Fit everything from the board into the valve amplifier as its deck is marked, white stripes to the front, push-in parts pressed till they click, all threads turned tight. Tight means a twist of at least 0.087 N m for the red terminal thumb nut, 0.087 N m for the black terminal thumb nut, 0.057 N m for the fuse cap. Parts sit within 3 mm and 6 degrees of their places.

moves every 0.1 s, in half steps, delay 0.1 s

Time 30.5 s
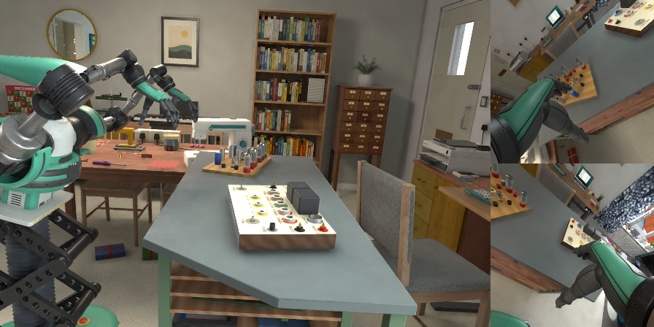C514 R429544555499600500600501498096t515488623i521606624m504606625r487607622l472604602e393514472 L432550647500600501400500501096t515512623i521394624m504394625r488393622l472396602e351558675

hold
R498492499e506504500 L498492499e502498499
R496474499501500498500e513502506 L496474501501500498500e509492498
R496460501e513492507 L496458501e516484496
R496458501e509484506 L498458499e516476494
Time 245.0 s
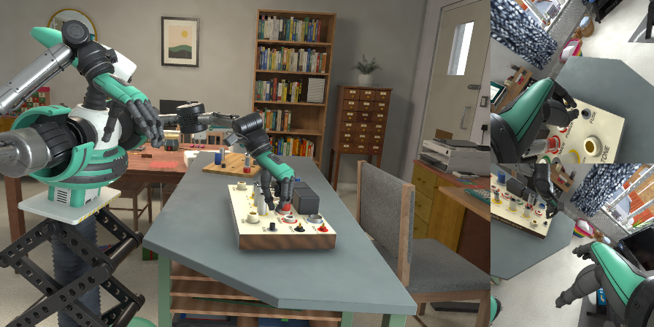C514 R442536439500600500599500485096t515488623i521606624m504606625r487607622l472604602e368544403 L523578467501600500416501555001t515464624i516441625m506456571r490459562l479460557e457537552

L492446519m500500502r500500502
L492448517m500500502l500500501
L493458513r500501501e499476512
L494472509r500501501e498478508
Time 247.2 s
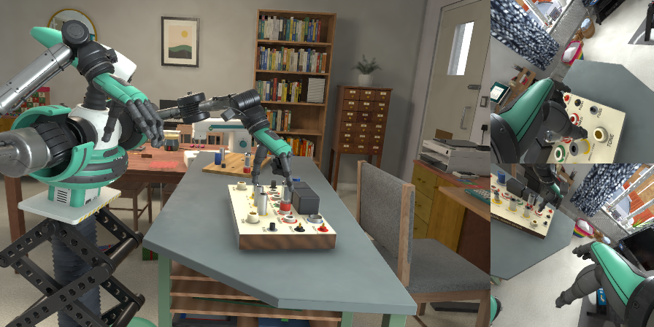C514 R442536439500600500599500485096t515488623i521606624m504606625r487607622l472604602e368544403 L521564471501600500416501555057t516501625i515401626m507457574r490460566l478461559e457529557

Lt500488484i499510489
Lt501490486i501512484
Lt501489491i501511487
Lt501490497i502510494
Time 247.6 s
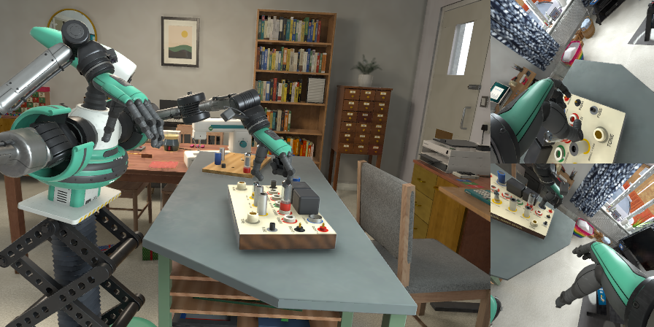C514 R442536439500600500599500485096t515488623i521606624m504606625r487607622l472604602e368544403 L521564471501600500416501555032t516485610i515419614m507457574r490460566l478461559e457529557

Lt501488499i501509499
Li501511500
Li501505500
Lt500500501i500501500
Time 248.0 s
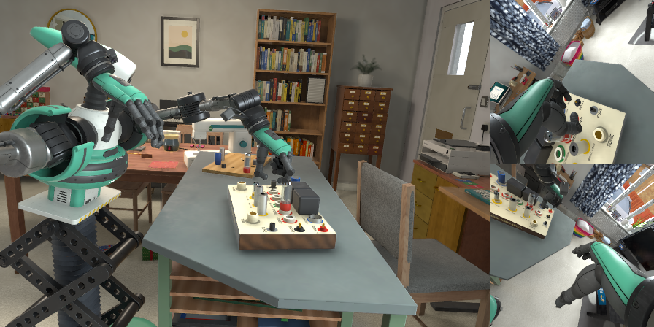C514 R442536439500600500599500485096t515488623i521606624m504606625r487607622l472604602e368544403 L521564471501600500416501555013t517472606i517432608m507457574r490460566l478461559e457529557

Lt499505500i500503499m500500499r500500499l501500499
Lt500503500i500502500m500499500r500499500l501500500
Lt500498500i500501500r500500501
Lt500497499i500501499m500500499r500500499
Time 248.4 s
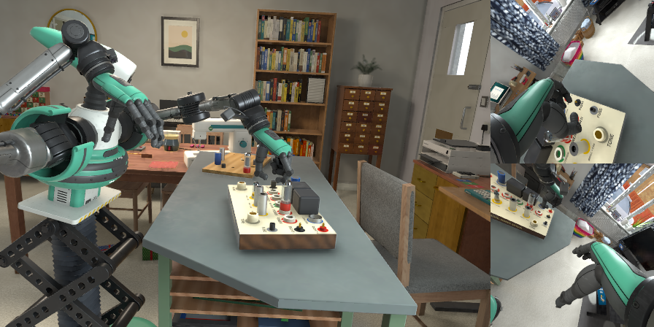C514 R442536439500600500599500485096t515488623i521606624m504606625r487607622l472604602e368544403 L521564471501600500416501555013t517474607i518436607m507457574r490460565l479461559e457529557

Lt500498500i500501500m499500500r500500501
Lt500499499i500502500r500500499
L500496500t501500500i500500501m500500501r500500501
L500494500t501499500i500499500
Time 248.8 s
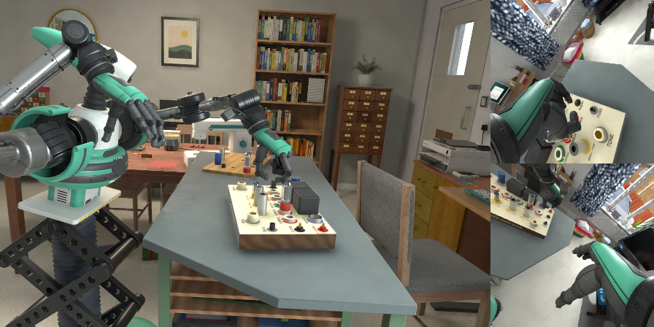C514 R442536439500600500599500485096t515488623i521606624m504606625r487607622l472604602e368544403 L521564471501600500416501555009t517471606i518437608m506457574r490460566l479461559e457529557

L498494500
L498492500t500499500
L500490502
L499490504i500501500
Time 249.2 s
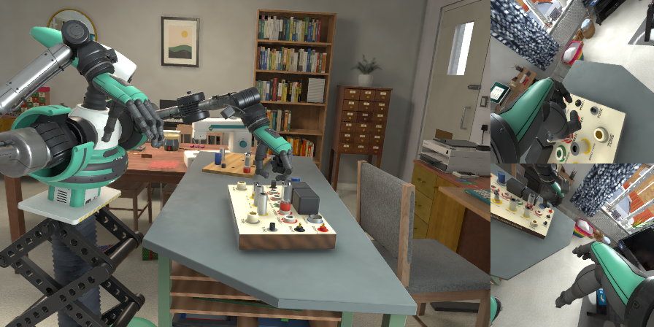C514 R442536439500600500599500485096t515488623i521606624m504606625r487607622l472604602e368544403 L521563471501600500416501555009t518470606i518436608m506457574r490460566l479461559e457529557

L497490512502500498500
L497490522
L498488534504498499500
L496488544504496499500
